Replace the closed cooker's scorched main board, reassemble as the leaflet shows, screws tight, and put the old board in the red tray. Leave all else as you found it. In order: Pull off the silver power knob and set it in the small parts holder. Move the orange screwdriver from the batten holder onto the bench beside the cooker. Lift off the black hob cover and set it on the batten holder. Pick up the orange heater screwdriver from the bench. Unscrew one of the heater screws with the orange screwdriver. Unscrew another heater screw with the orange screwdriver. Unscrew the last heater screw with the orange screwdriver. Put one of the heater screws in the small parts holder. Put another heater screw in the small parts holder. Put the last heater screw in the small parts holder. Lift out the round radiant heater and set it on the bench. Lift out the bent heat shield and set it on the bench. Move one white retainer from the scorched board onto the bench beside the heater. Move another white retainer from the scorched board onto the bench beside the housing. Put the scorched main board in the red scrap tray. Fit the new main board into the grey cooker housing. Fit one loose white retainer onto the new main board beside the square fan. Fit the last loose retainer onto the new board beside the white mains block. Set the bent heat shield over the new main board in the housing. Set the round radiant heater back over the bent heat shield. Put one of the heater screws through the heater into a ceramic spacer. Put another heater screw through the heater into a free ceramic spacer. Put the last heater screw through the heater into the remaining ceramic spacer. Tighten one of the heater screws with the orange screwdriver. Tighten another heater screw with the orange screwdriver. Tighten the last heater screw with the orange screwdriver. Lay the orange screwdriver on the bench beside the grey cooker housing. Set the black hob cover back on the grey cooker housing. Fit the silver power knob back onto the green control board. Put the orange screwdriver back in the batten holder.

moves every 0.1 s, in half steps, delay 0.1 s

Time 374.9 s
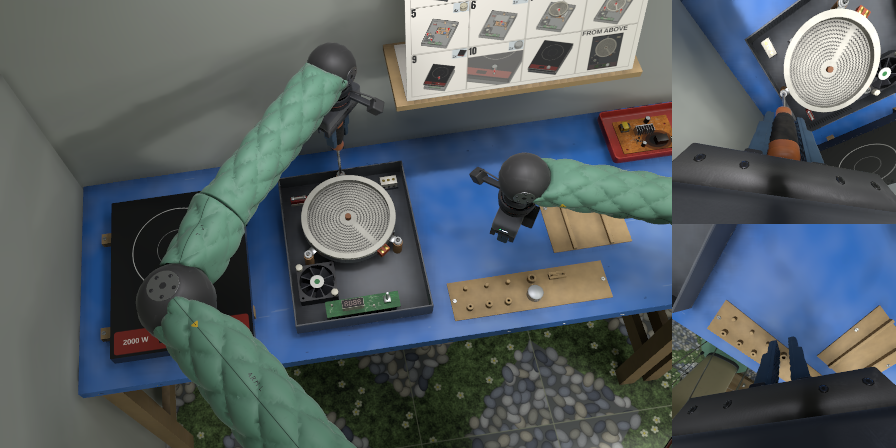C563 R574825410500600500545500589014e697783384 L491804457500600499443499418029e434745343

L501488497503500501500
L501486497502484499500
L501490497500464500500
L501494497500434500500e514504511
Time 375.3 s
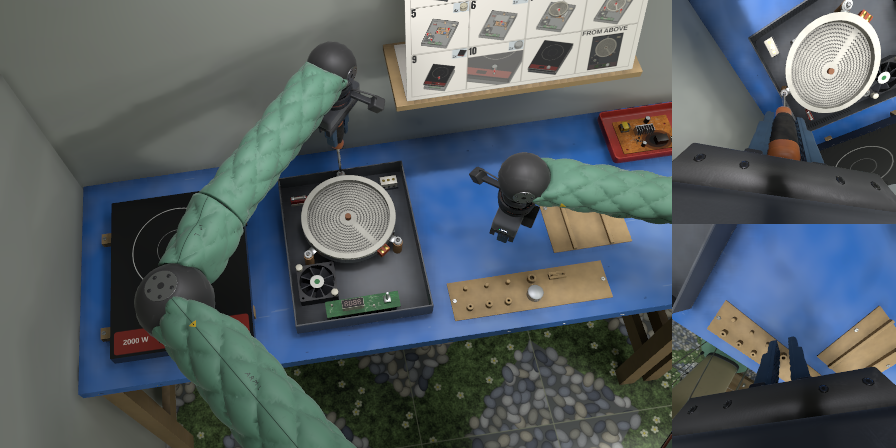C563 R574825410500600500545500589014e697783384 L491803457501600500449500414029e434745343

L501496497500412500500
L501496497500400500500
L501498497500398500500
L501498497500398500500e516518510
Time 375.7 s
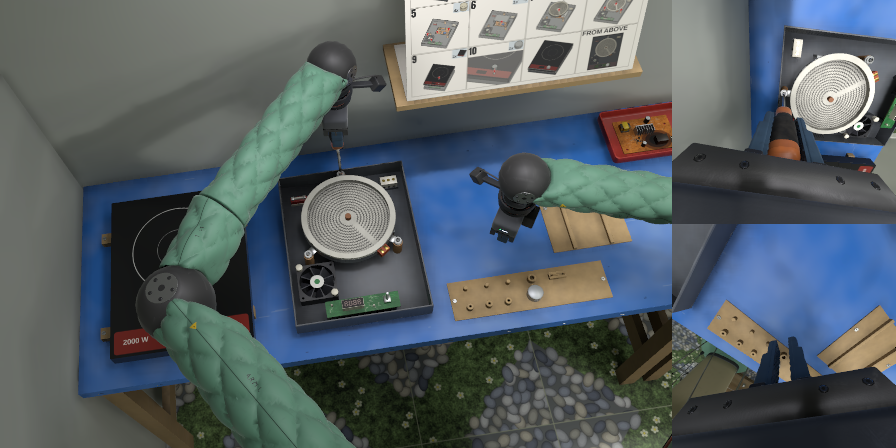C563 R574825410500600500545500589014e697783384 L492803457500600500510500400029e434746343

L498496496500396500500
L500496496500396500500
L501496497500396500500e517516512
L501498497500396500500
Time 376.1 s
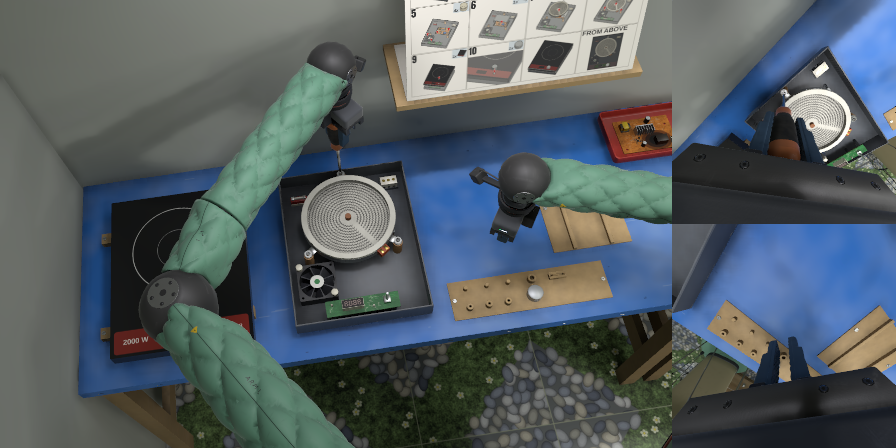C563 R574825410500600500545500589014e697783384 L492803457500600500575500434029e434749342

L501496497500398500500
L501498497500400500500e519518511
L501496497500396500500
L501496497500398500500
